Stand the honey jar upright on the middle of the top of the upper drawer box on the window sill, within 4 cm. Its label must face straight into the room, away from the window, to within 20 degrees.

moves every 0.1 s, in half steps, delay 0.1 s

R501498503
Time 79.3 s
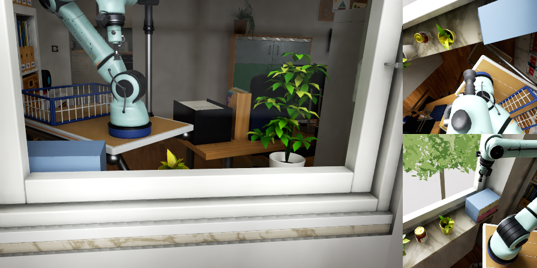C516 R437520516510599492401509487040e365470587

R503504495
R506512483498502499500
R514524466496506500500
R522538453492508502500
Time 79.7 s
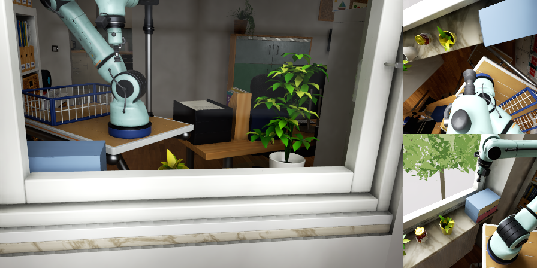C516 R439523511510599491401509489040e368468584

R532548440483510501500
R539554433477514500500
R548558434473516498500
R559558440473518495500
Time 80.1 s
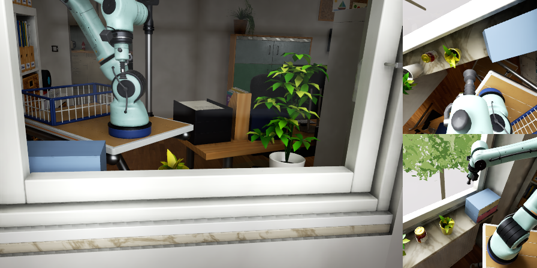C516 R449537495508596473400508499040e385458577

R569556453478518491500
R580556470487516487500
R581544487493516484500
R577528505500514486500
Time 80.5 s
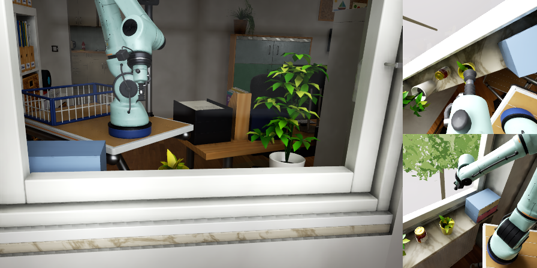C516 R464547489512593465402516509040e415448573

R572520517504512486500
R579516528507514485500e548498487
R589514539510516487500e525502475
R592514541515516491500e505508451
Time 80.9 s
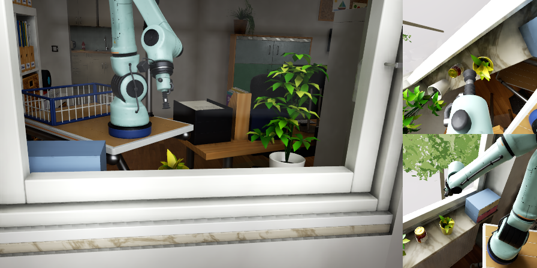C516 R482551495517593468405525521040e427448570

R591516540519516493500e497514430
R591522535523518498500e493526397
R596530527523518500500e507540375
R594544516523516505500e535550371
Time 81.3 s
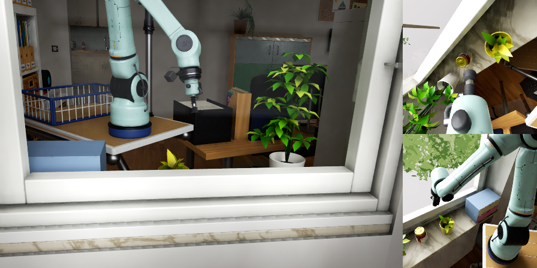C516 R503557502516597481410522538040e427453549

R587554507521516508500
R580564500519516512500
R570576494516514512500
R553578495513512510500
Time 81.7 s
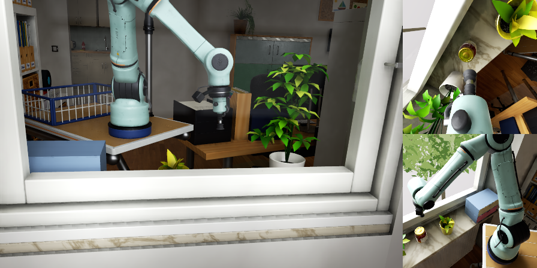C516 R520572501506600494414508550040e442468524

R534574498511510509500e558556444
R517560499507506507500
R507542500
R502522501500500500500
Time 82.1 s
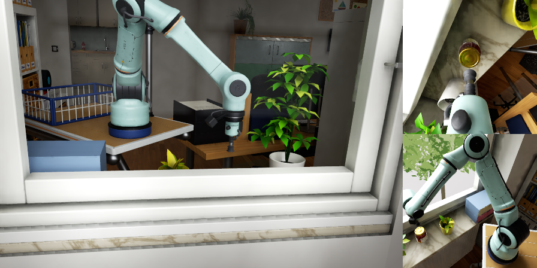C516 R526586501500600500416500555040e451478514

hold
R499500502500500500500
hold
hold
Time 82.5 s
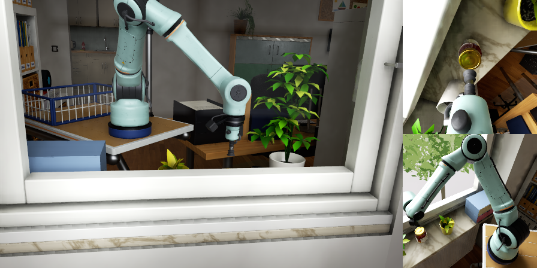C516 R526587501500600500416500555040e452479514

R498496503
hold
R497494505
R497494505
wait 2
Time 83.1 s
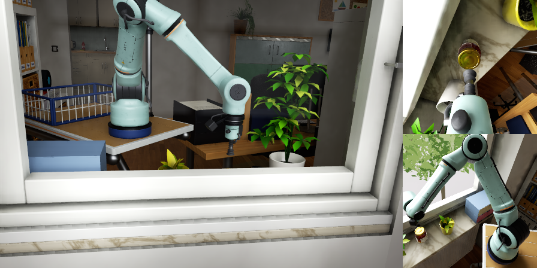C516 R526586501500600500416500555040e451478514

R501508503
R501522503500500500460
R502534501e508526479
R502538501e503534469
R499538502e504532472
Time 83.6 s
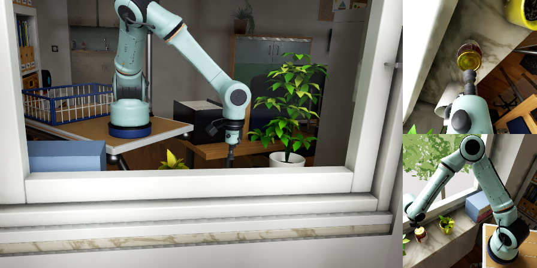C516 R526592501500600500416500555000e453483510

R498534503e501530475
R498526503e498528477
R499518502e495524481
R499512502e498516487
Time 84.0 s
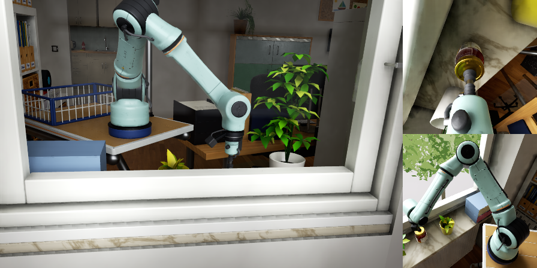C516 R526599501500600500416500555000e452489505

R501508503
hold
hold
R501498503
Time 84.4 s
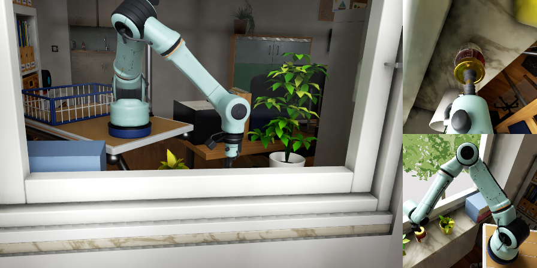C516 R526600501500600500416500555000e452490504

R501486503
R501466503
R499446502
R500428500
R500420500
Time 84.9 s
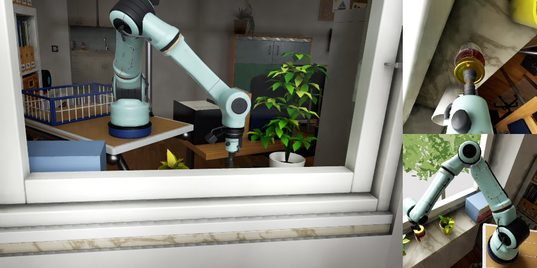C516 R526590501500600500416500555000e448485507

R499432502
R501450503e490476520
R501472503
hold
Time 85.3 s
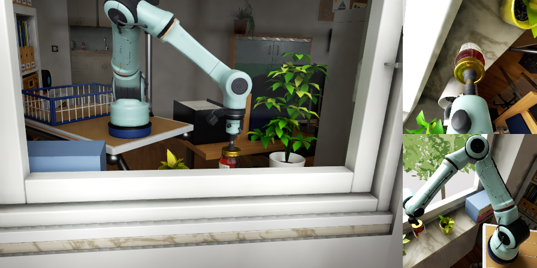C516 R526580501500600500416500555000e446480511

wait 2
R499494502
hold
R500496500
hold
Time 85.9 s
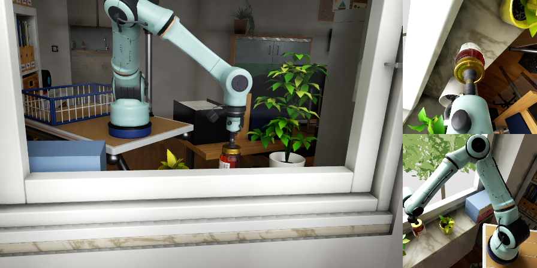C516 R526580501500600500416500555000e446480511

hold
hold
R496478502500502500500
R491460504500504500500
R476444504500508500500
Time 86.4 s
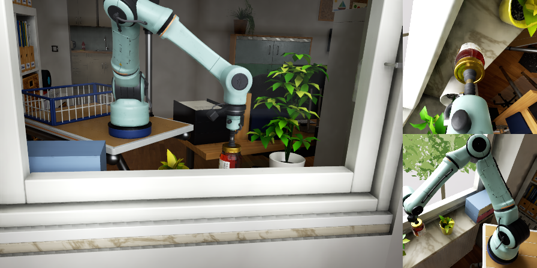C516 R525576501500600500417500556000e444478512

R459432505500512500500
R440426505500514500500
R424426505500518500500e437442567
R412434504499520502500
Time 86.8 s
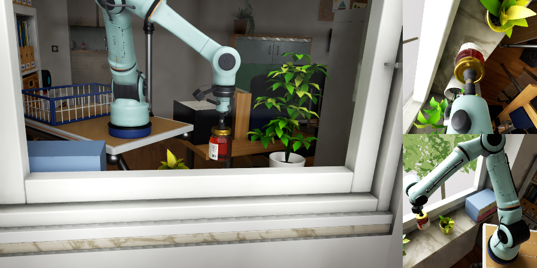C516 R513562502500600500424500565000e431467523

R406444503499522502500
R401454500500524500500
R396462497500524500500
R395470494502524501500
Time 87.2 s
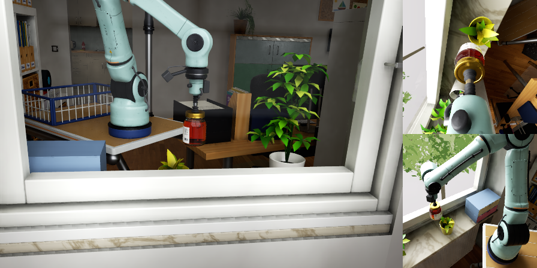C516 R491552501500600500437501577000e418458541

R395474494502526501500e463472578
R394478493500528500500
R393478490499528502500
R393480490499526502500
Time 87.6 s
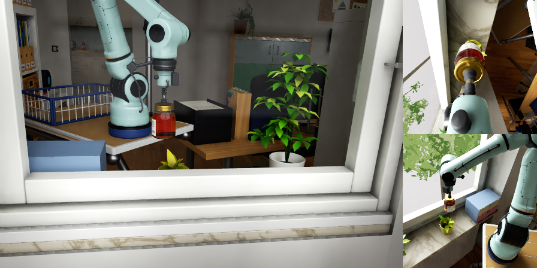C516 R468548499500600500454500589000e410452558

R395482491500526500500
R394480493500526500500
R394478493500526500500
R394476493500526500500
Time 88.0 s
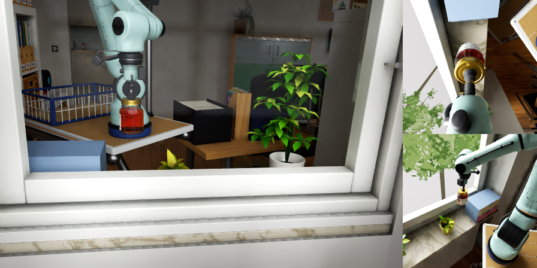C516 R442544497501600500475500597000e402452570

R395476491499526502500
R394480493499524502500
R394484493500522500500
R394492493500520500500
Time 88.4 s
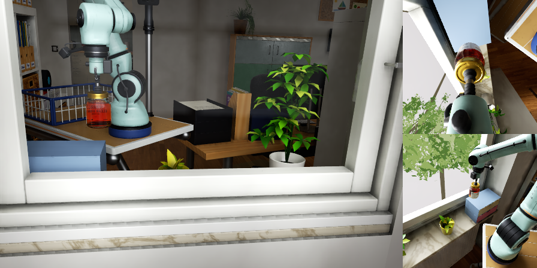C516 R421541495500600500491500600000e394454578

R397504492500520500500
R404526492500518500500
R415546492499516502500
R448558496499510502500
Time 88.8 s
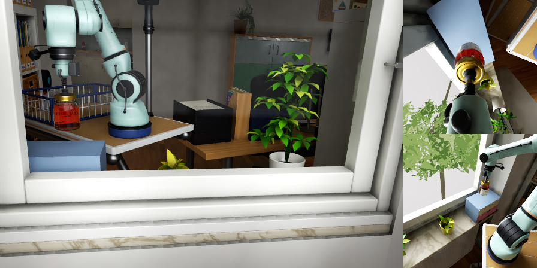C516 R400547493500600500505500600000e387456578

R481560500500504500500
R497548501500502500500
R502530501
R502518501
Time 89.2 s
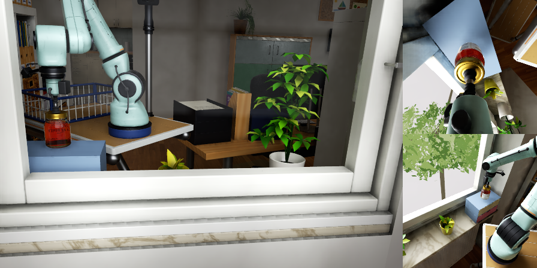C516 R398559493500600500507500600000e384459573

R500510500
hold
R501504503
hold
hold
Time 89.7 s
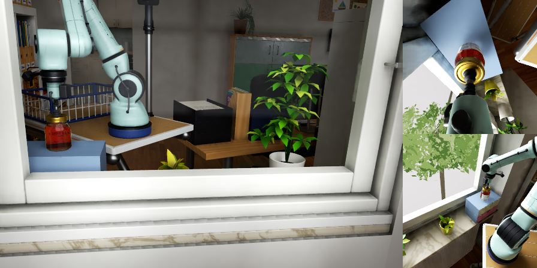C516 R398559493500600500507500600000e384459572

R499506502500500500530
hold
hold
hold
hold
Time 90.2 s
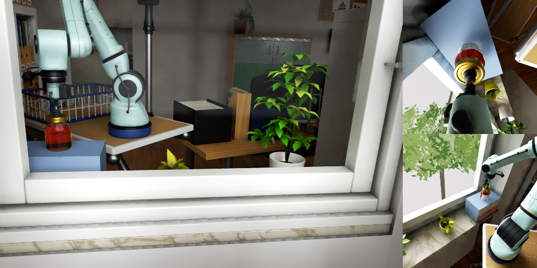C516 R398560493500600500507500600040e384459572

hold
R501490503
R501476503
R501456503496500502500
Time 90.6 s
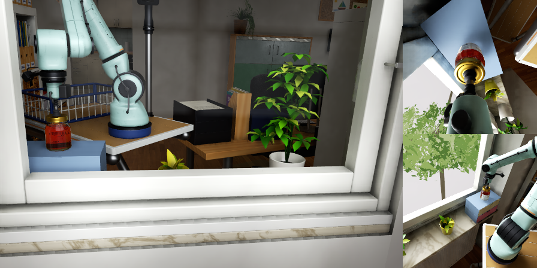C516 R398558493500600500507500600040e384458573

R499438506487500506500
R498428511476500509500e556470573
R499430513471500513500e553476585
R498432518468500513500e533490591
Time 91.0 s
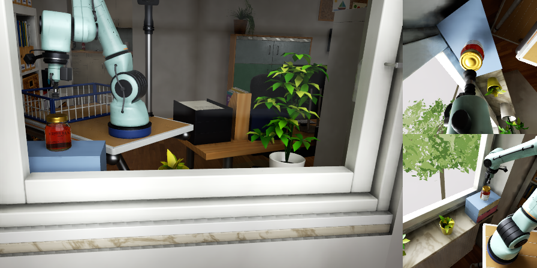C516 R398542495492598481506519598040e395453587

R497434524468500513500e507506599
R496440526472500511500
R496450526479500508500
R497466520488500504500
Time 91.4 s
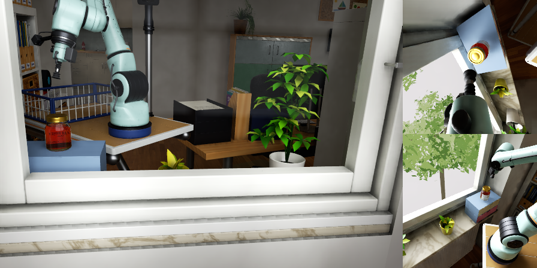C516 R397530500485592463504538592040e394455607

R498486511
hold
hold
hold
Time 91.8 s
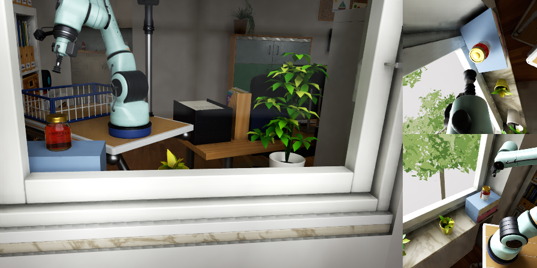C516 R397529500485592463504538592040e393456609

R499498502
hold
hold
hold
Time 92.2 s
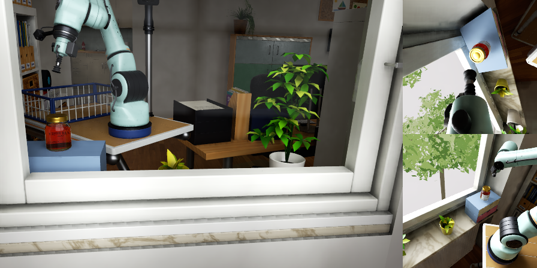C516 R397529500485592463504538592040e393456609

hold
hold
hold
hold
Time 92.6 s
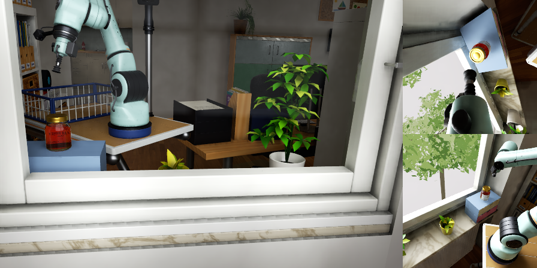C516 R397529500485592463504538592040e393456609

done
